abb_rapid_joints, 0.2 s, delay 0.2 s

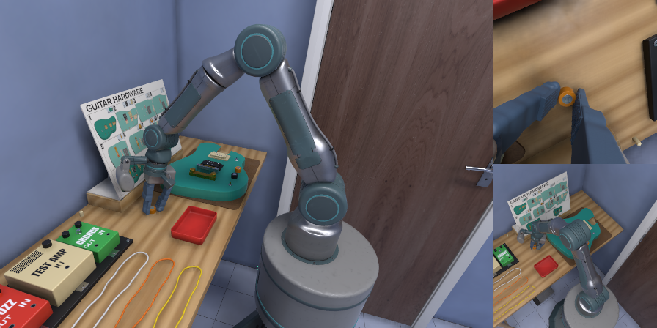R joints -6 26 115 19 32 24, 542 94 12, 13 19 -97, 55 80 23, 23. Torso joints 99. Base. Camera 58 655 575, 26 -84 -47, -94 -34 9
MoveAbsJ [-5.6,25.9,114.8,19.4,32.2,24.5], vmax, fine, tool0;
g_MoveTo 23.4;
Set_torso [98.5];
Set_base [0.0,0.0,0.0];

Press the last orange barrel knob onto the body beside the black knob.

MoveAbsJ [-5.4,23.3,115.3,18.2,33.8,25.6], vmax, fine, tool0;
g_MoveTo 0.3;
